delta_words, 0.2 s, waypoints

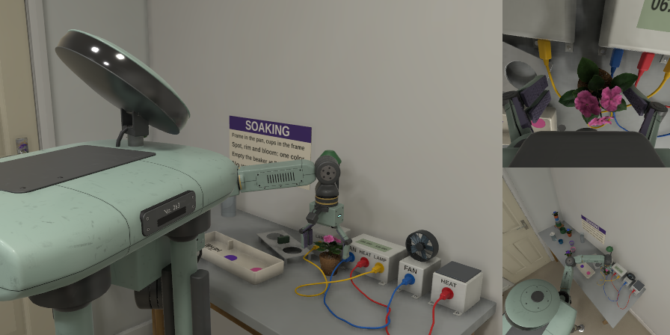R 217 542 1252, 3 100 4, 75 0 -66, 118. Base. Camera 603, 0 23 97, 100 0 0

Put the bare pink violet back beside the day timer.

R right 0 open 2 B500500500
